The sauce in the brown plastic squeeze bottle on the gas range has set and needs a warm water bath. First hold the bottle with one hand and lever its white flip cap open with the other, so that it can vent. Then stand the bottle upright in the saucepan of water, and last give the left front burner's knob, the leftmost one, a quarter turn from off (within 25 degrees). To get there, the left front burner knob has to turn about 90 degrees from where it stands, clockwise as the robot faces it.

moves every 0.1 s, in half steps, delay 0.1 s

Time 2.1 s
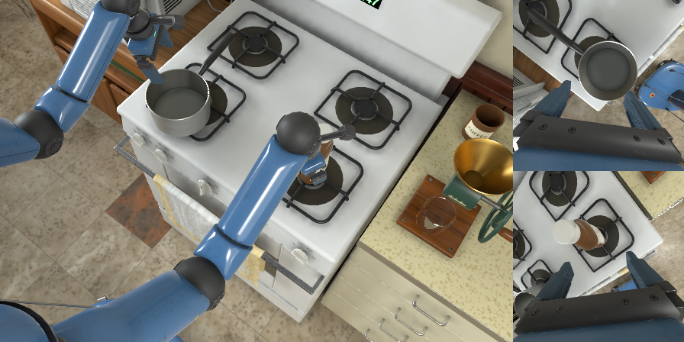C562 R535726375520593530541520411094e480708301 L450725441519597513483516403094e396701375

hold
R509494495502506496500 L502500496499504498500
R523484490506516488500 L507504492498510497500
R542468480513528477500 L513508485496518495500
R561450470520540467500 L520510477495528494500
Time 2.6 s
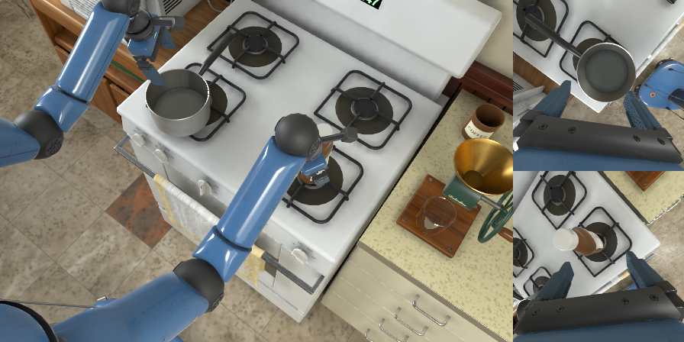C562 R539724374529591531535520408094e479708301 L451725440521597510478515404094e396701375

R570436460525548460500 L523510472494532492500
R569428452526548459500 L525510470493534491500
R564420445528546458500 L523510472491534489500
R557414440530544457500 L523508472493534488500
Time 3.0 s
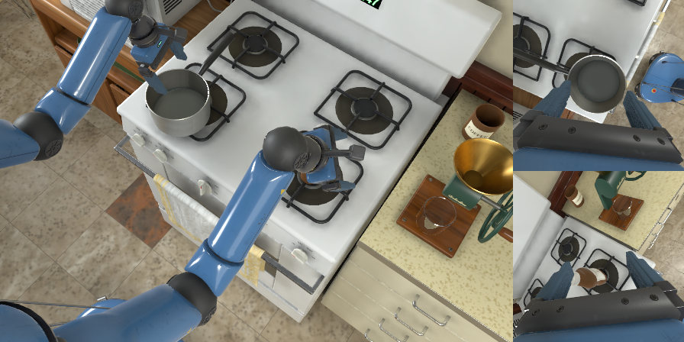C562 R554709364564571530509532406094e476713296 L456728434528596499456512411094e396701374

R549410436528542455500 L522506470495534486500
R538404432530538454500 L522506470495532486500
R529400429532534453500 L521504471493532485500
R519398427530532451500 L519502470495532484500
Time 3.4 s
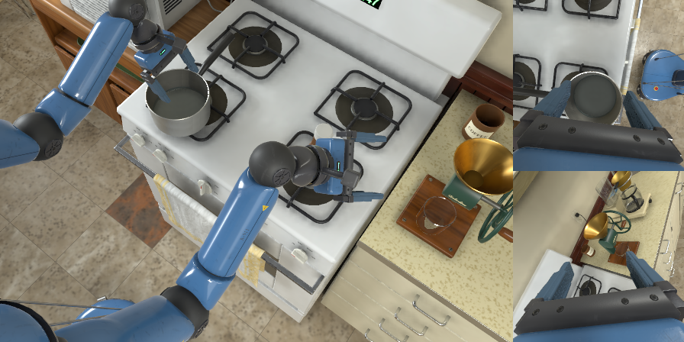C562 R564689350590538519496553415094e472716291 L461730428536592487436514424094e396702374

R506396427527530451500 L519502470496532482500
R495396428526526449500 L519500470496530482500
R484396431525520448500 L521498471495530481500
R472396435523516444500 L519498470495530481500
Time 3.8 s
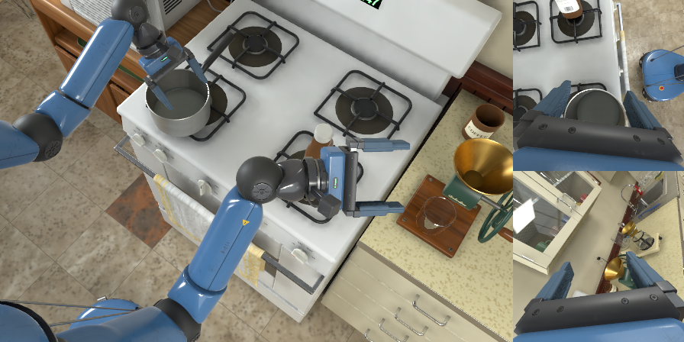C562 R565666334600499503503571429094e469719286 L466730421543586474422521441094e396702374

R461400444517510444500 L518496471497530480500
R450404453513506445500 L518494471497528480500
R440412466507502444500 L516492472497528477500
R431422483499496443500 L516490472497528477500
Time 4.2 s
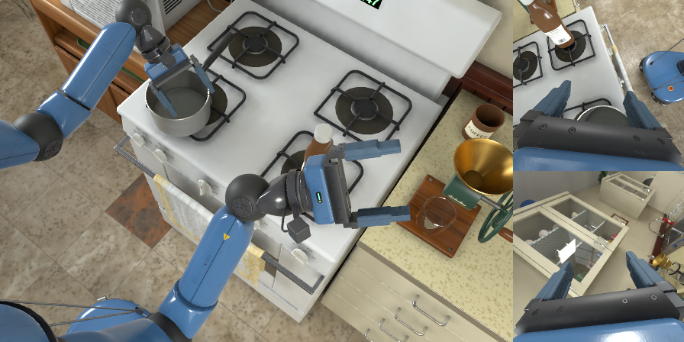C562 R555644322591459494529572437094e464722281 L470729415549578461415533459094e396702374

R427438507491490446500 L515490473497526477500
R427456529482484451500 L515488473498524474500
R435484553469478461500 L513486475499524473500
R447516575459476471500 L514486476499524473500
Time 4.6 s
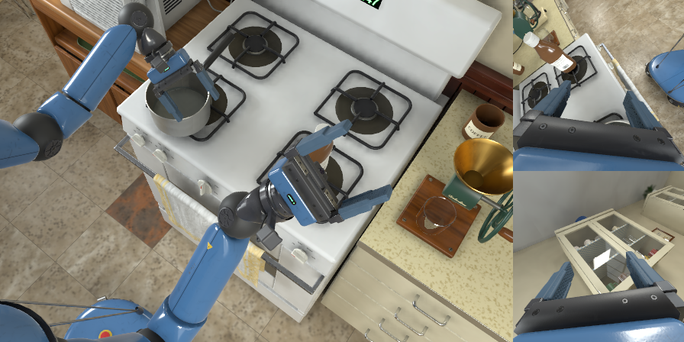C562 R539632325568427508559549436094e459725274 L473727409554568450416549476094e396702374

R465550588452476484500 L514484476498522471500
R485580595449478497500 L513482477498522471500
R494598593448480505500 L512480480498520471500
R496608586449480509500 L511480481498518468500
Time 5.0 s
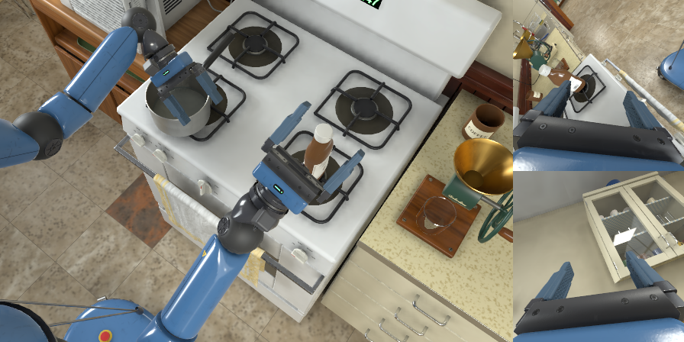C562 R533645344557431545574520436094e454727267 L476723403558555439426566489094e396701374

R496614579453480511500 L509480483498518468500
R495620572455482510500 L509478483498516468500
R494622563457482510500 L511474484500514467500
R493624556459482512500 L509476485500514467500
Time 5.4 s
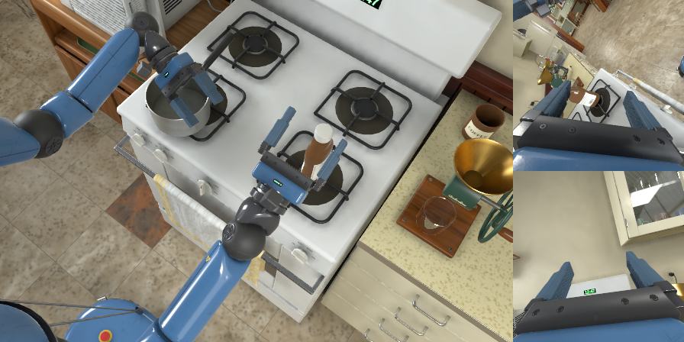C562 R532670361553457573582504443094e451727264 L479718400561539431444583497094e397701375

R496628546461486515500 L509474488500512467500
R500632536461490518500 L507474489499510466500
R505634526460492521500 L505474494499508466500
R509634518460496524500 L505472496499508466500
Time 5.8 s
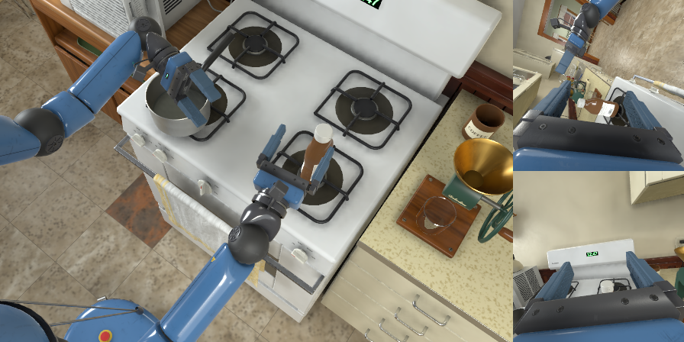C562 R531699371549487586587498451094e450727263 L481713397563523426467594501094e397700376

R509632511460498524500 L505470496499506466500
R510630503462500522500 L506470498499504466500
R509610495468502520500 L503476500498502471500
R506580495477504516500 L501482502498500481500
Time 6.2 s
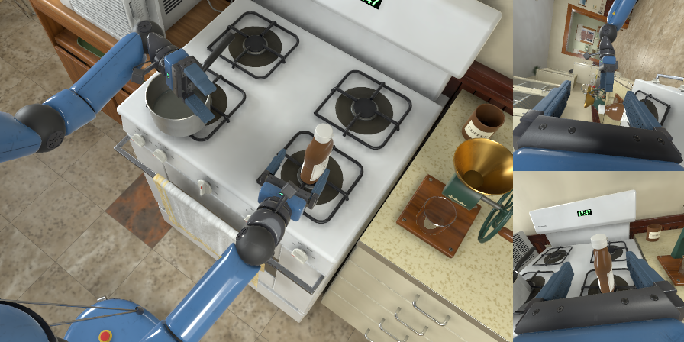C562 R533728373547521586588499452094e451727264 L482706397564505423493600501094e398698377

R505544496486502508500 L500490500499500488500
R500516497
hold
hold
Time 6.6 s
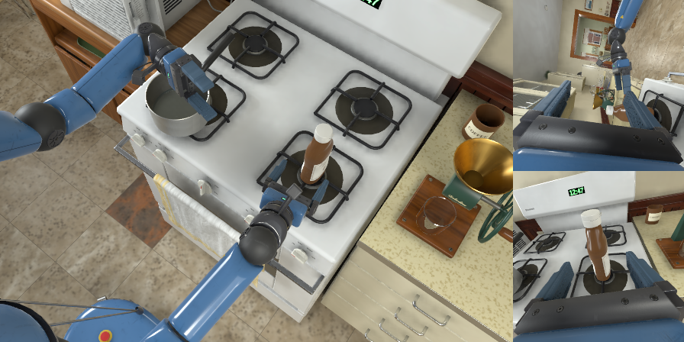C562 R534737372547531583587500451094e452727265 L482705397564500423500600500094e398698377

hold
hold
R498498501
R498496501
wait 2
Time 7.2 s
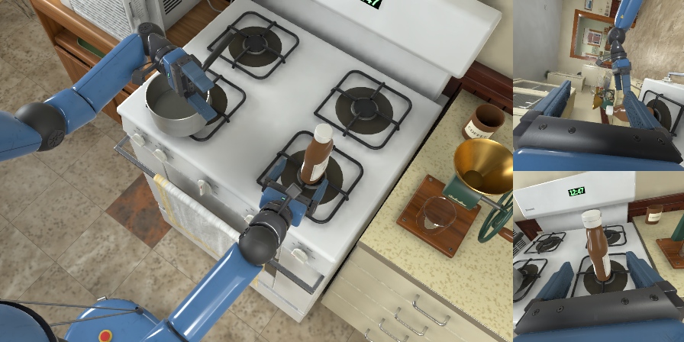C562 R534736372547531583587500451094e452727265 L482705397564500423500600500094e398698377

R501500502500500500488
R508504514
R515510529500502500500
R525518549
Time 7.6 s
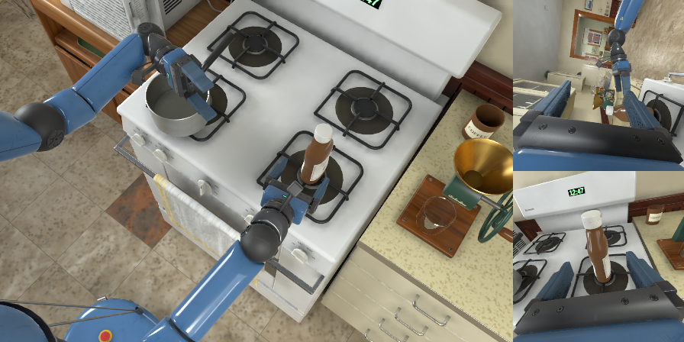C562 R535737374547531583587500451094e453727266 L482705397564500423500600500094e398698377

R533522565
R536522569498502501500
R534522563
R531520552
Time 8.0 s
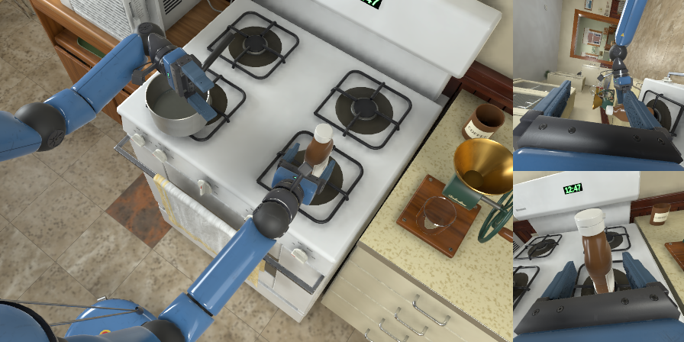C562 R542742388548531582586500450082e462724277 L482705397564500423500600500094e398698377

R526516543
R519510534
R512506521
R505504509
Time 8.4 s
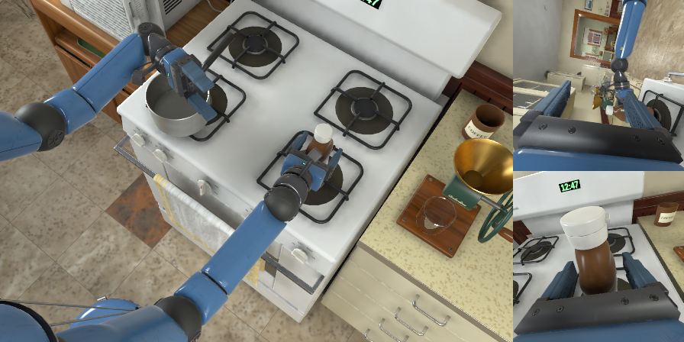C562 R548745397548531582586500450082e469719287 L482705397564500423500600500094e398698377

R501502502
hold
R502498499500500500462
hold
hold
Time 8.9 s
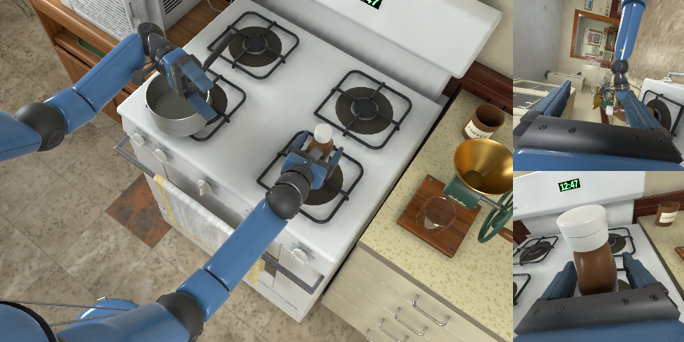C562 R548746398548531582586500450082e470718288 L482705397564500423500600500094e398698377

hold
hold
hold
hold
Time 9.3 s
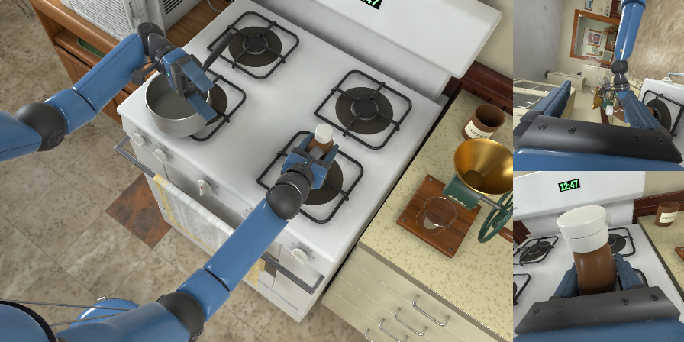C562 R548746398548531582586500450056e470718288 L482705397564500423500600500094e398698377

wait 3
R499500498
hold
hold
R493488498500494500500 L502498499
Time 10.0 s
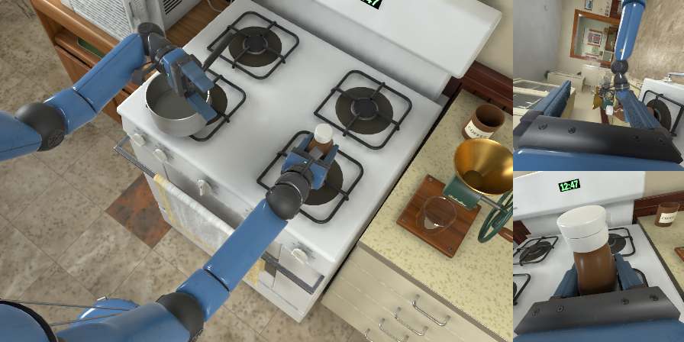C562 R548746398548531582586500450056e470718288 L482705397564500423500600500094e398698377

R486476498500486500500 L502498496
R476466498503476500500 L502498493
R461464495502468499500 L502498493
R447466491502462499500 L502498493
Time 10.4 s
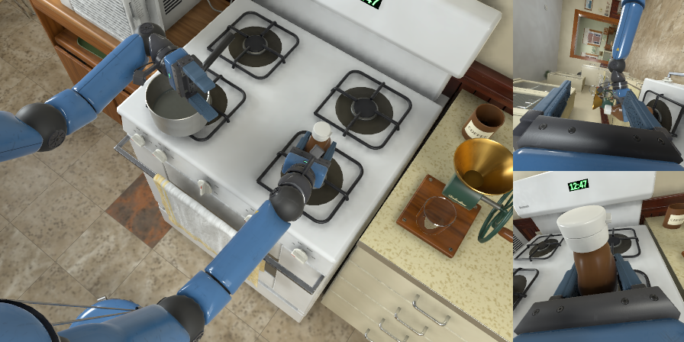C562 R545743398539532587591501459056e470719286 L483705397564500423500600500094e398698377

R433468489502460499500 L501498492
R421474486502462499500 L501498492
R411480483500462500500 L502498493
R400484482500462500500 L502498493
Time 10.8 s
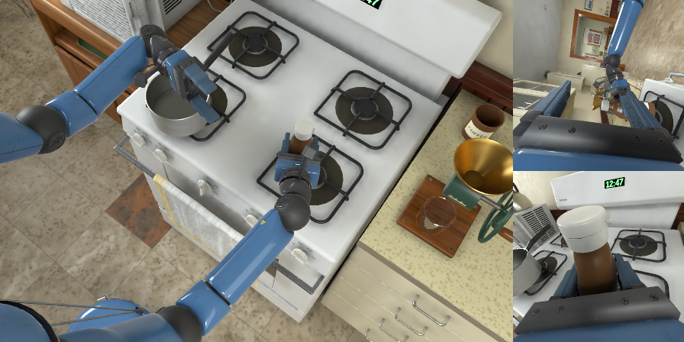C562 R531737395513532594599500486056e468721282 L484705395564500423500600500094e399698376

R390486479502462499500 L502498493
R385490476503464500500 L502498493
R383494474501466502500 L504498492
R383496474500468500500 L504498492
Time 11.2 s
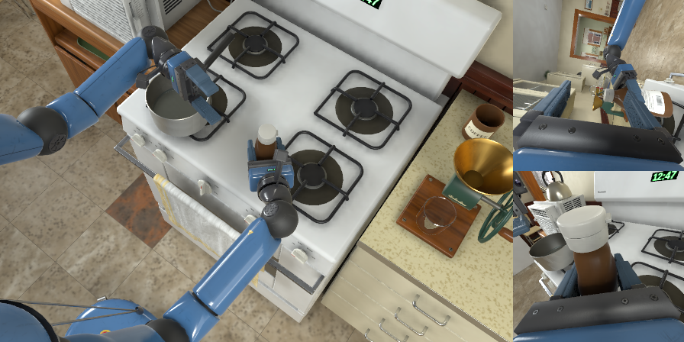C562 R508735391486531594599500514056e462724276 L484705394564500423500600500094e399699375

R386498475500470500500 L502498493
R407500479500476500500 L501498494
R432500484500484500500 L502498496
R465498491
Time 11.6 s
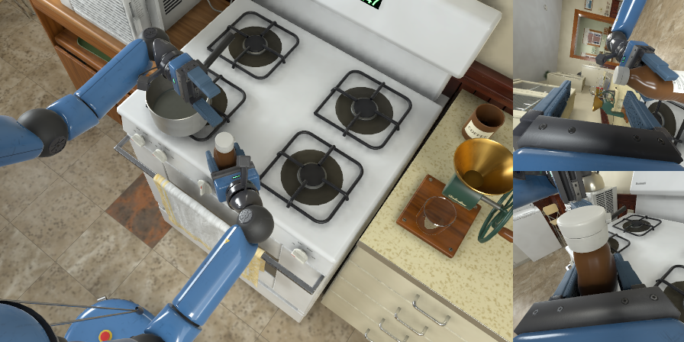C562 R485736386467532589594500535056e455726271 L485704393564500423500600500094e399699375

R489498496
R499496498
hold
hold
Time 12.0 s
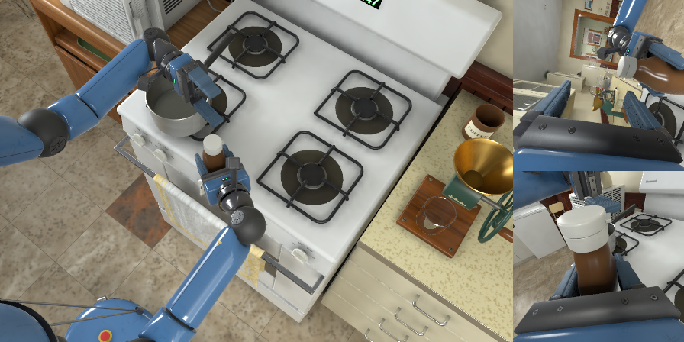C562 R480736385464532588593500538056e454726269 L486704393564500423500600500094e399699375

hold
L496498498
R499496498 L495498496
L498498497
R499496498
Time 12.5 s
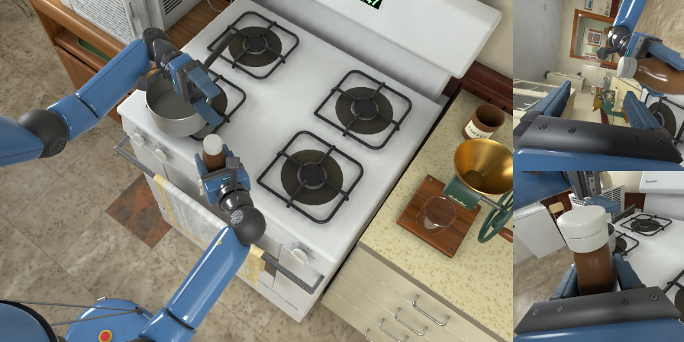C562 R480736385464532588593500538056e454726269 L485704393564500423500600500094e399700374

hold
R499496498
L506498488
L521500468500502500500
L533502454
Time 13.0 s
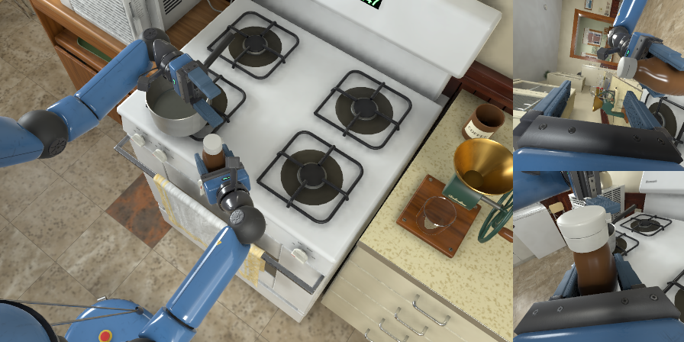C562 R480736385464532588593500538056e454726269 L486704392564500423500600500094e399700374

L539500449502502499500
L526500459502502499500
L500500474
L487494487
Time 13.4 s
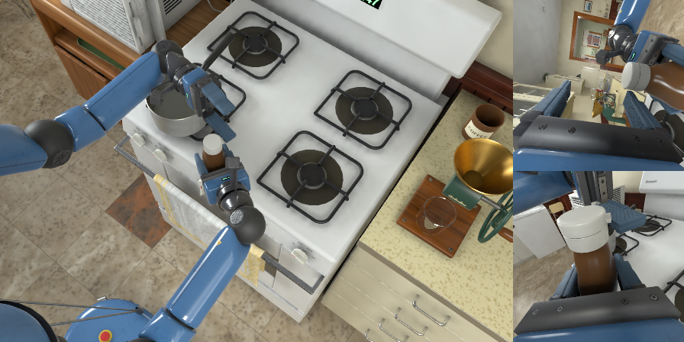C562 R480736385464532588593500538056e454726269 L493705382562500422500600500094e402702369

R497496500502498499500 L490488497
L496484501
L499482498
L500482497
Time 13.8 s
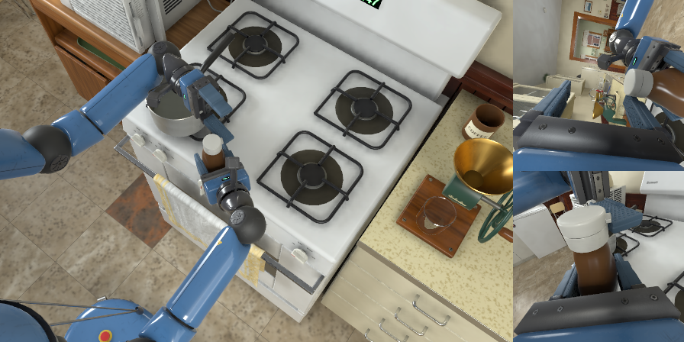C562 R480736385464531588592500538056e454726269 L491703381562500422500600501094e401704368

L498480497
L492476496
L486474495
L481478495
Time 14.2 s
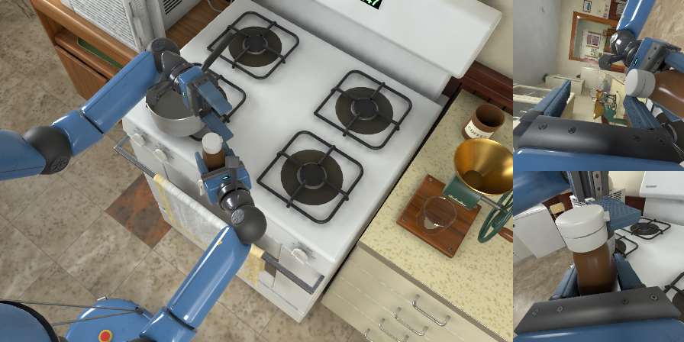C562 R480735385464531588592498538055e454726269 L491700380562501422500600501094e400704367

L474484492
L468488492
L463492491
L461496490
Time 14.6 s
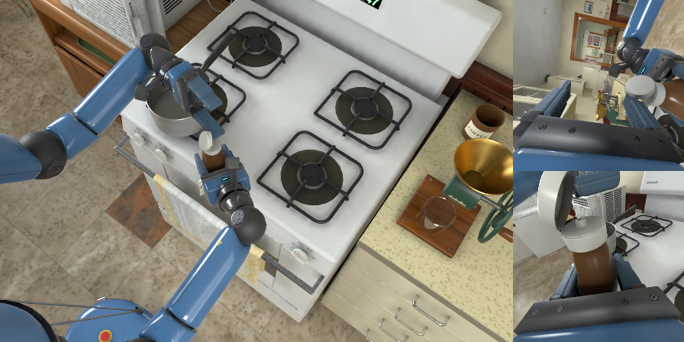C562 R480736385463531588592500539055e454726269 L486696379562500422500600501094e397707366

L460500488
L479498493
L512492503
L517490525
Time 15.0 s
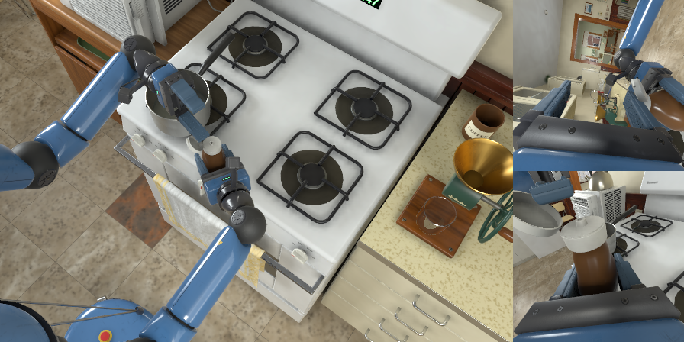C562 R480736385463531588592500538055e454726269 L479695378562500422500600500094e392711363

L494494558
L478496560
L483496531
hold
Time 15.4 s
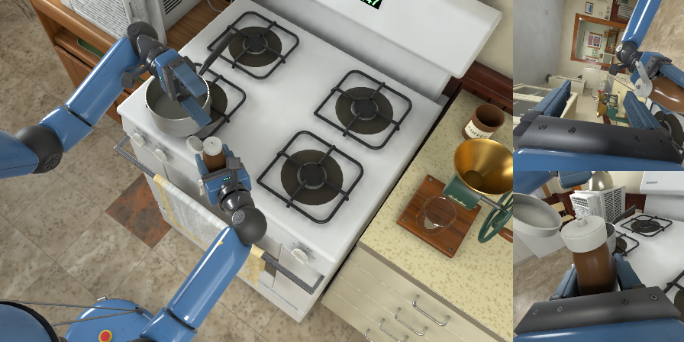C562 R480736385463531588592500538055e454726269 L479694387562500422500600500094e395706370

hold
hold
hold
L502500499
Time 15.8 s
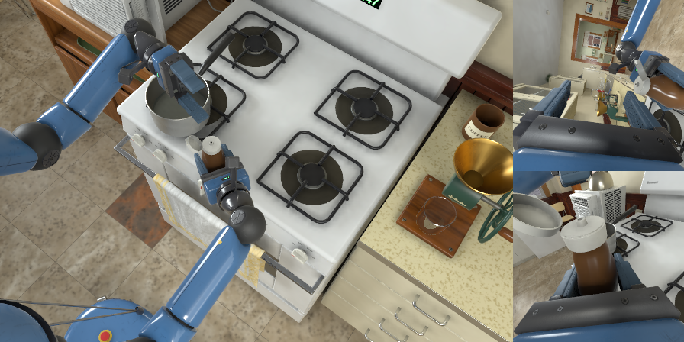C562 R480736385463531588592500538055e454726269 L478694388562500422500600500094e395705370

L503500500
L502500499
hold
hold
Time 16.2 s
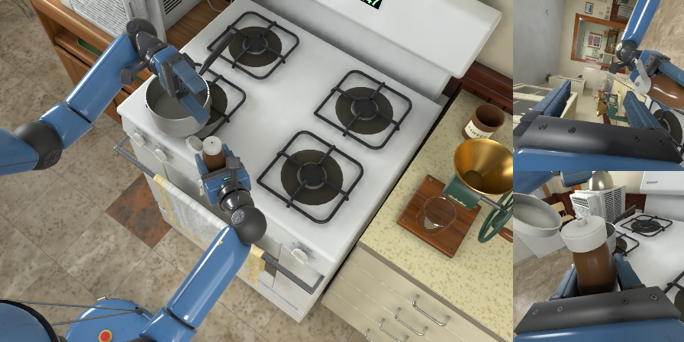C562 R480736385463531588592500538055e454726269 L479694388562500422500600500094e395705370

hold
L482498516
L465498530497498500500
L443500514489486499500
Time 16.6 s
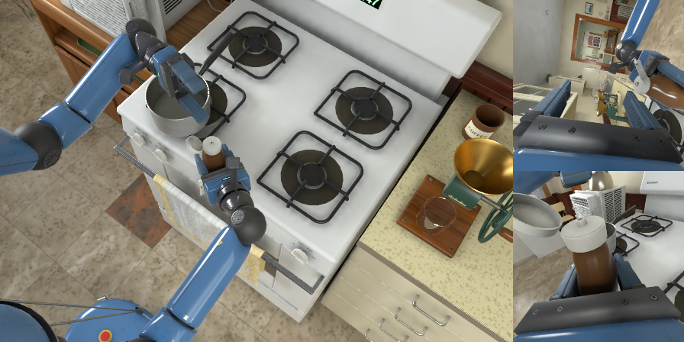C562 R480736385463531588592500538055e454726269 L478694389562500422500600500094e394705371

R496494501 L423500486479476499500
R494472505500502500500 L415494462463468501500
R488448514500504500500 L413490451447464503500
R481434538500508500500 L415492460434468503500
